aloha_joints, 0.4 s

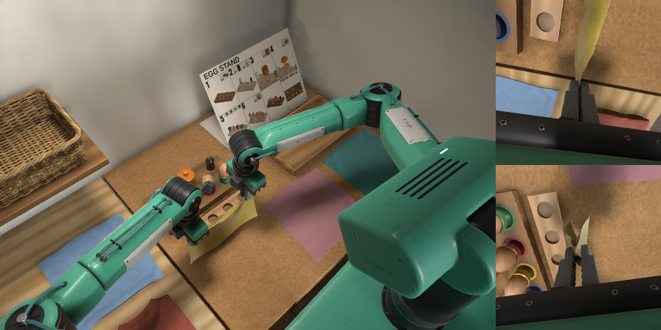R joints 74 41 -88 109 -105 86 -22, 534 -162 150, 0 0 -100, -100 0 0, 8. L joints 80 24 -96 102 79 -83 -11, 530 42 146, -1 1 -100, -100 0 1, 2. Torso joints 718. Base. Camera 90 266 1070, 44 -43 -79, -69 -72 1
[1.392, 0.423, -1.671, 1.776, 1.380, -1.443, -0.198, 0.02, 1.290, 0.713, -1.534, 1.896, -1.825, 1.500, -0.384, 0.08, 0.718, 0.000, 0.000, 0.000]

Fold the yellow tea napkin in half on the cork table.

[1.413, 0.438, -1.654, 1.828, 1.399, -1.470, -0.166, 0.01, 1.310, 0.732, -1.519, 1.951, -1.802, 1.529, -0.353, 0.05, 0.718, 0.000, 0.000, 0.000]
